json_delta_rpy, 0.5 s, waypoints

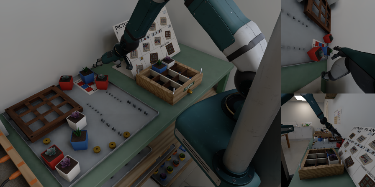R 664 175 129, 43 -36 -83, 55 83 -8, 85, tips 15 29 124, 27 143 97, 4 115 124. Base. Camera -211 479 730, 68 -35 -65, -46 -89 -1

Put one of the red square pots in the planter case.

{"arm": {"position": {"x": 10.0, "y": 42.7, "z": -36.0}, "rotation": {"roll": -0.7, "pitch": -0.9, "yaw": 4.3}, "thumb": {"thumb_x": 0.0, "thumb_y": 0.1, "thumb_z": 0.0}, "index": {"index_x": -0.1, "index_y": 0.2, "index_z": -0.1}, "middle": {"middle_x": 0.0, "middle_y": 0.0, "middle_z": 0.1}}, "base": {"forward": 0.1, "left": 0.0, "turn_left": 0.0}}
